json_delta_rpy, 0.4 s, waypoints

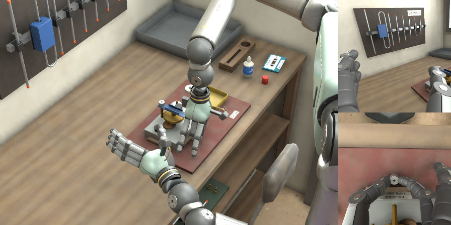R 441 -154 35, 0 3 -100, 30 95 3, 11, tips 0 -16 145, 23 78 145, 0 13 147, -23 87 141. L 577 72 225, 66 -74 14, -70 -67 -24, 126, tips 0 76 145, 23 -74 147, 0 -74 147, -23 -74 147. Base. Camera 278 1133 1249, 15 -74 -65, -98 -19 -1

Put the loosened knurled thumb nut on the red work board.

{"right": {"position": {"x": -0.4, "y": 0.5, "z": -5.0}, "rotation": {"roll": 0.1, "pitch": -0.1, "yaw": 0.2}, "grip": 0.00, "thumb": {"thumb_x": 0.0, "thumb_y": -0.1, "thumb_z": 0.0}, "ring": {"ring_x": 0.0, "ring_y": -0.1, "ring_z": 0.1}}, "left": {"position": {"x": 0.0, "y": -0.1, "z": -0.1}}, "base": {"forward": -0.1, "left": 0.0, "turn_left": 0.0}}
